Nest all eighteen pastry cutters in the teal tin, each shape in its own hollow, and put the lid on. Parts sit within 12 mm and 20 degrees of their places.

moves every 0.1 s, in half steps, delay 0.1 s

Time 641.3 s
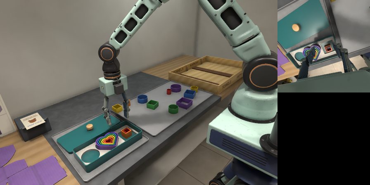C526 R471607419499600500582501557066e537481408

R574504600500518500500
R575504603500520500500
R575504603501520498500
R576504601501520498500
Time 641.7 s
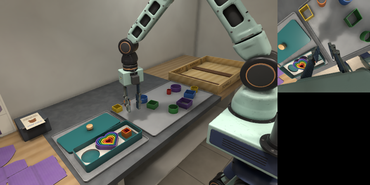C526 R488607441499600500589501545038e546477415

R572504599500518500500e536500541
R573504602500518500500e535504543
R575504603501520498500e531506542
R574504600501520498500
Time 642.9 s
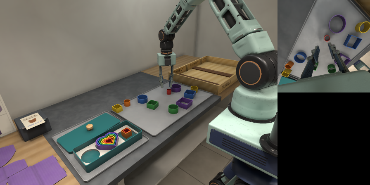C526 R534610505500600499600500504038e565485443

R518510527503506499500
R506508510
R501502503500502500500
hold
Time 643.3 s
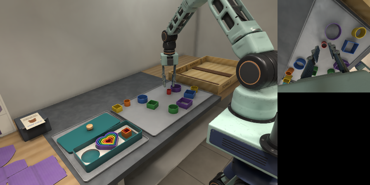C526 R538612510500600500600500499038e566488447

hold
R501508498
R501518498
R501528498
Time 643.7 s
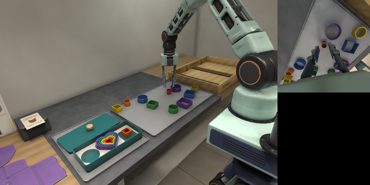C526 R538613510500600500600500499038e566489447

R501534498
R500532500
R500526500500500500481
R500516500
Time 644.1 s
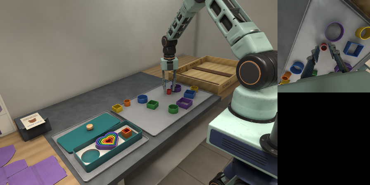C526 R538620510500600499600500499038e565492450

hold
hold
hold
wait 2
R500484500500500500490
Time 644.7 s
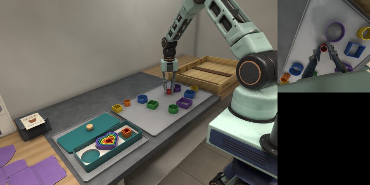C526 R538621510500600500600500499027e565493450

R500462500
R497434496
R489422486
R463438451
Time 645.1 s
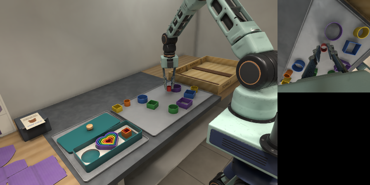C526 R538614510500600500600500499027e566489447

R435466413
R421486396501498498500
R420494393
R422500394e475480455
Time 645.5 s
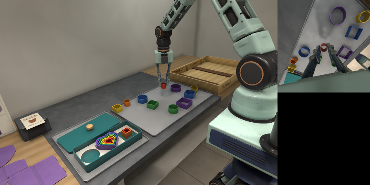C526 R526604494500600501600500500027e562480435

R420500393
R420500393497498501500
R419500392
R420500393
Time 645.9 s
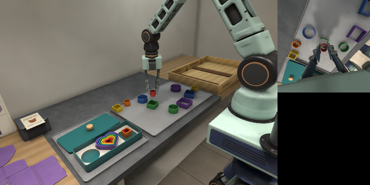C526 R508604470500600500600500501027e556476424

R419500392500498500500
R420500393
R421500396
R420500395
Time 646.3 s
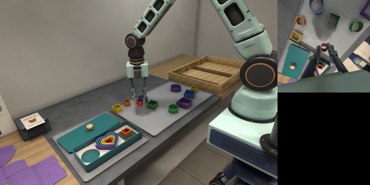C526 R489604443500600501600500502027e546476412

R420500393
R420500393500498500500
R420500393
R420502393
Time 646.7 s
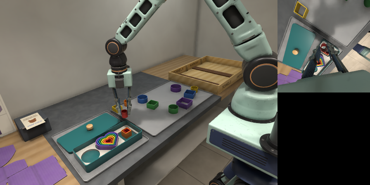C526 R474604422501600500600499502027e539478405

R419502392499498502500
R420504395e455534465
R422508398
R433516413
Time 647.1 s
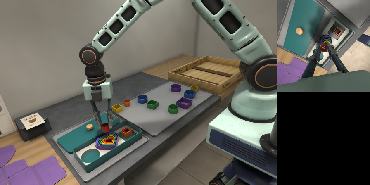C526 R456604399501600500600499503027e528485396

R448524428
R468526456499498502500
R484524481
R494514495
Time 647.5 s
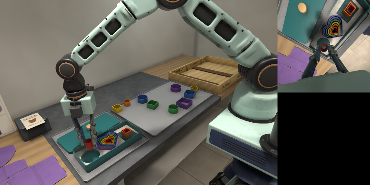C526 R445610383501600500600499504027e519494389

R498506499
hold
hold
R502502501
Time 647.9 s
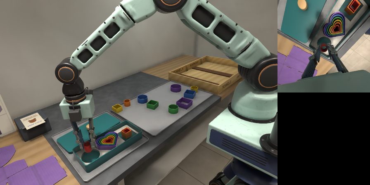C526 R444611382500600500600500504027e519495389

R503504499
R503508499
R503512499
R500518500
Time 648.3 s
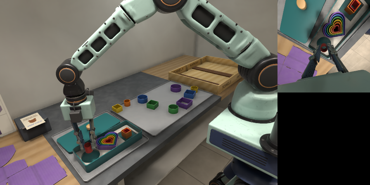C526 R445613382500600500600500504027e518495389

R500522500
R500526500
R500526500
R500522500
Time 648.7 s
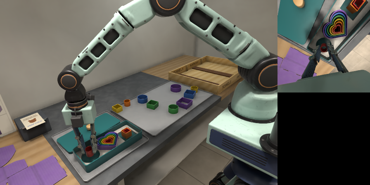C526 R445617382500600500600500504027e517497389

R500516500
R500508500
hold
hold
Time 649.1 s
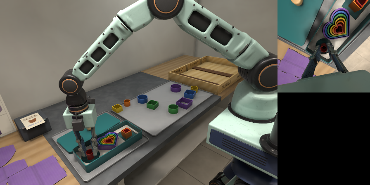C526 R445620382500600500600500504027e516499389

R499500502500500500512
hold
R500500500
hold
R500496500
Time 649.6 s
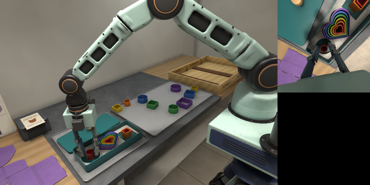C526 R445620382500600500600500504039e516499389

R500482500
R501464503
R505446513
R511438532500498500509
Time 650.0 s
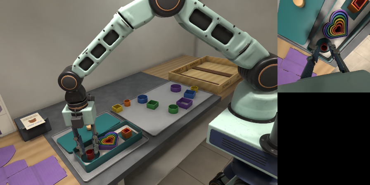C526 R445616382500600500600500504039e517497389

R521452572500494500500
R532476609500492500500
R539494627498490499500
R539500627498490499500
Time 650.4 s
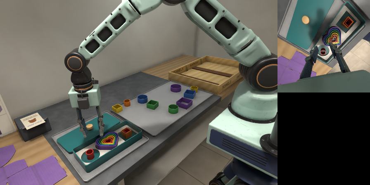C526 R449606397500600500600500508048e524490396

R538506625501490498500
R537508626501488498500
R539510627500488500500
R539510627500488500500e523510569
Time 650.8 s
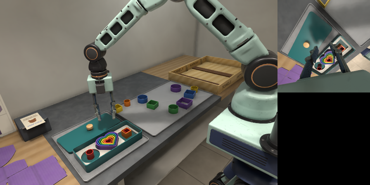C526 R457607425500600500599500516048e528488409

R539510627500488500500
R536508624500490500500
R538506625502490501500
R538504620502490501500
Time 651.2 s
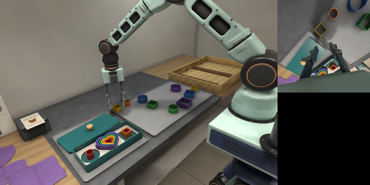C526 R465609453500600499597500524048e533492424

R533504607500490500500
R525508587500490500500
R515512556
R510512534503496499500
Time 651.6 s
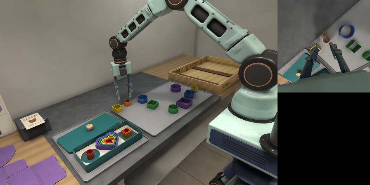C526 R472610476500600499595501532048e537497435

R504508515
hold
R500500500
hold
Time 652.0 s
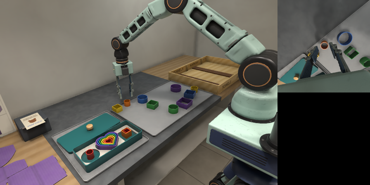C526 R473612481500600500594500534048e537499437

hold
R501508498
R504518497
R504524497
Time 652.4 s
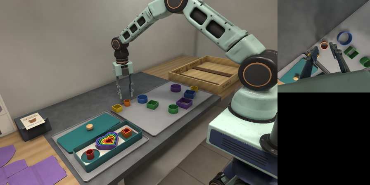C526 R474613481500600500594500534048e537499437

R503526499
R500524500
R500522500
R499516502
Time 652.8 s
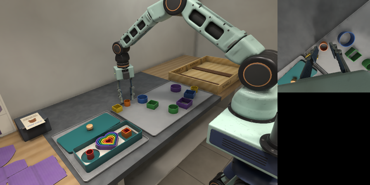C526 R474618480500600500594500534048e535501438

R500514500500500500480
R500510500
hold
hold
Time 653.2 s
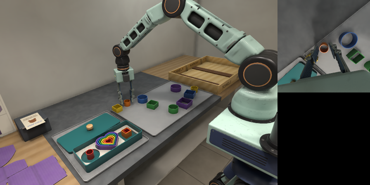C526 R474621480500600500594500534041e535503439

hold
R500500500
hold
R500500500500500500490
hold
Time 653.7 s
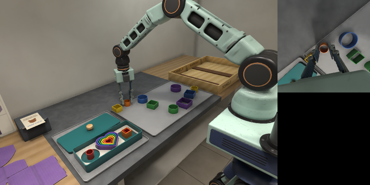C526 R474621480500600500594500534035e535503439

hold
R500484500
R500466500
R500440500
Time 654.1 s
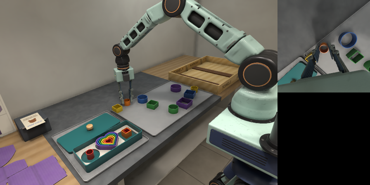C526 R474619480500600500594500534035e535502439

R497428492
R487438454
R472460411
R465480388
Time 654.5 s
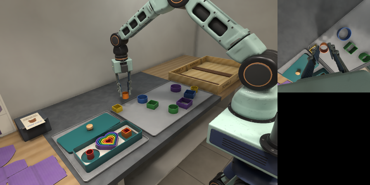C526 R472606474500600500594500534035e538495434

R465492383498498499500e489476453
R465498383498498499500e488482456
R463500383500498500500
R464500381
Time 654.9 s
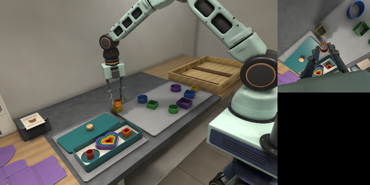C526 R464604448500600500594500535035e535489423

R463500383
R462500384
R462502380498498499500
R464500381
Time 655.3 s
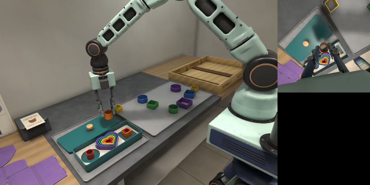C526 R456604422500600500594500535035e530487411

R463500383499498502500
R465504388499498502500
R468510391
R470518406
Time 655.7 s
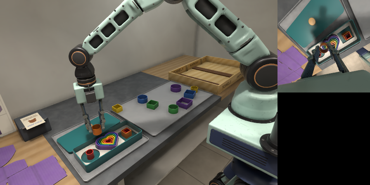C526 R449605396500600500593500536035e525489399

R477524427
R487526458499498502500
R493522481
R499514493
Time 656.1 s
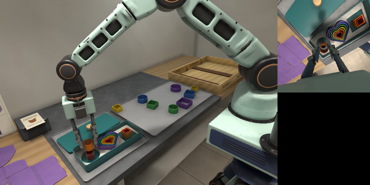C526 R445610383500600500593500537035e520494392

hold
hold
hold
R497504501
R497510501
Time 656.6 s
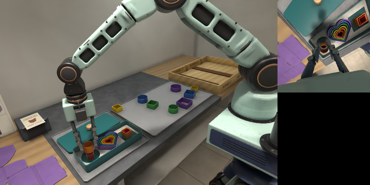C526 R445611382500600500593500537035e519494391

R498518499
R500524500
R502528501
R500530500
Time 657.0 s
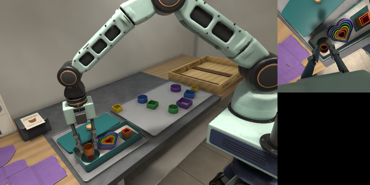C526 R444615382500600500593500537035e518496391

R500526500
R500518500
R500508500
R500502500
